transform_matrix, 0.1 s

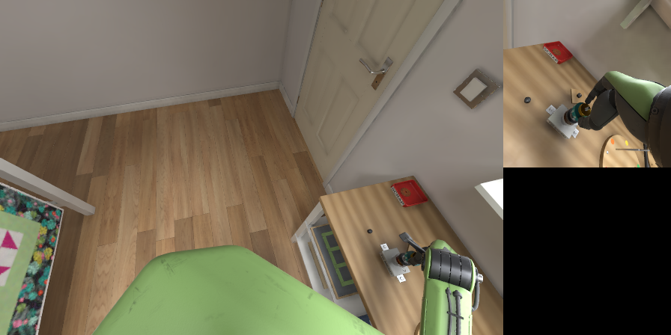R 429 -352 128, -4 -6 -100, 83 -56 0, 20, tips 14 22 124, 15 71 126, 6 43 73, -10 41 64. Base. Camera 108 34 789, 44 26 -86, 51 -86 0
matrix: 0.561 0.827 -0.036 0.429 0.825 -0.562 -0.061 -0.352 -0.071 0.004 -0.997 0.128; gripper: 0.020; thumb: 0.014 0.022 0.124; index: 0.015 0.071 0.126; middle: 0.006 0.043 0.073; ring: -0.010 0.041 0.064
base: 0.000 0.000 0.000

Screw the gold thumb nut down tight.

matrix: 0.295 0.953 -0.071 0.430 0.927 -0.303 -0.222 -0.351 -0.233 0.000 -0.973 0.128; thumb: 0.015 0.023 0.124; index: 0.016 0.071 0.126; middle: 0.006 0.044 0.074; ring: -0.010 0.041 0.065
